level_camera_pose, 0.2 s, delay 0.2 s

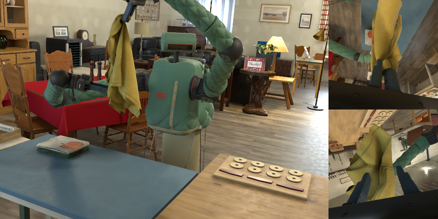R -257 334 1603, 98 18 7, -7 0 100, 54. L -161 13 1539, -38 91 19, -45 0 -89, 7. Base. Camera 746, 2 25 97, 100 -6 0
R436584651598518507493500600054 L460503635462591519455500411007 B500500500

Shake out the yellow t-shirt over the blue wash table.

R443584650598518507493500600054 L460503635462591519455500411006
